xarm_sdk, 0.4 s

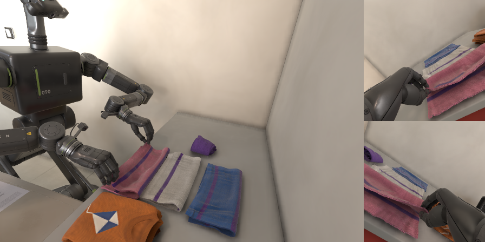R 545 -137 856, 41 19 -89, 88 17 44, 0, tips 17 43 123, 22 58 126, 4 57 125, -13 51 122, -28 53 109. L 498 115 857, 45 -2 -89, -88 -17 -44, 0, tips 16 -46 122, 22 -60 126, 4 -51 123, -13 -51 122, -28 -53 109. Base. Camera 954 -517 1304, -38 83 -40, 89 45 9
right.set_servo_cartesian([545.4, -136.9, 856.4, 153.6, -5.3, 103.6])
right.set_gripper_position(0)
right.move_thumb(16.7, 43.0, 122.8)
right.move_index(21.6, 57.8, 125.8)
right.move_middle(4.5, 57.1, 125.0)
right.move_ring(-12.7, 50.9, 121.9)
right.move_little(-27.6, 53.0, 108.8)
left.set_servo_cartesian([497.7, 114.9, 856.9, -153.6, -5.5, -81.7])
left.set_gripper_position(0)
left.move_thumb(15.9, -46.4, 122.0)
left.move_index(22.1, -60.4, 126.3)
left.move_middle(3.9, -51.4, 122.9)
left.move_ring(-12.7, -50.7, 121.9)
left.move_little(-27.6, -52.6, 109.1)
base.move(0.0, 0.0, 0.0)

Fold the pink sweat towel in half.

right.set_servo_cartesian([540.9, -136.8, 854.9, 153.6, -5.3, 103.6])
right.move_thumb(18.0, 60.3, 115.1)
right.move_index(20.7, 44.4, 120.1)
right.move_middle(4.7, 51.7, 122.4)
right.move_ring(-12.7, 50.8, 121.9)
right.move_little(-27.6, 52.9, 108.9)
left.set_servo_cartesian([492.1, 116.7, 854.7, -153.6, -5.5, -81.7])
left.move_thumb(17.8, -61.8, 114.6)
left.move_index(20.4, -43.9, 120.2)
left.move_middle(3.9, -51.1, 122.8)
left.move_ring(-12.7, -50.6, 121.9)
left.move_little(-27.6, -52.5, 109.1)
base.move(0.1, 0.0, 0.0)
